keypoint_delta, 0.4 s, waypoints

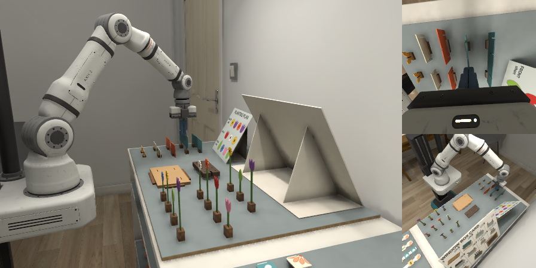R -81 272 1283, 0 100 -1, 96 0 30, 1. Camera 359, 0 21 98, 100 1 0

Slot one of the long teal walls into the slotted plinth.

R500455459504501500495501497
